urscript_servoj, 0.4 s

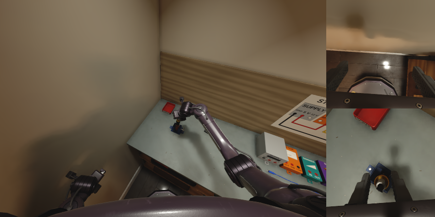R joints 27 15 -23 76 -45 -64 58, 618 -138 170, 42 7 -91, 15 -99 0, 35. L joints -52 23 3 126 9 -67 68, 242 358 112, 18 30 -93, 86 -52 0, 110. Torso joints 913. Base. Camera 132 -3 822, 66 -3 -75, -4 -100 0
servoj([0.4688, 0.2681, -0.4065, 1.3340, -0.7855, -1.1087, 1.0120]) # right
rq_move(174) # right
servoj([-0.9034, 0.3995, 0.0584, 2.1941, 0.1578, -1.1629, 1.1791]) # left
rq_move(0) # left
set_torso([0.913])
set_base([0.000, 0.000, 0.0000])

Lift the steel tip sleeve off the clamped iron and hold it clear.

servoj([0.4722, 0.2663, -0.4049, 1.3305, -0.7873, -1.1094, 1.0106]) # right
rq_move(255) # right
set_base([0.000, 0.000, 0.0003])
